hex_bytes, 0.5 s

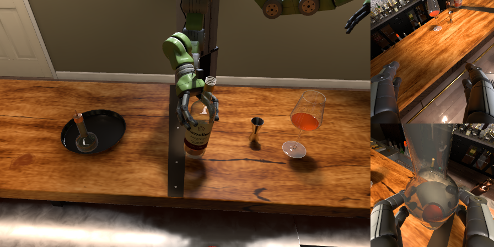R 46 576 628, 30 57 -76, -87 -16 -47, 57, tips 18 -39 146, 18 35 146, -18 41 146, -18 -41 146. L 749 505 1109, -39 60 -70, -72 28 64, 126, tips 18 74 147, 18 -74 147, -18 -74 147, -18 74 147. Camera 1851, -1 68 73, 100 1 0

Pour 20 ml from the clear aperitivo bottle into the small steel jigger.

7376377DD7366523DCA988008008008008008008008008008008008007FB7FF7FD800800800000800800800800800800800800800800800800
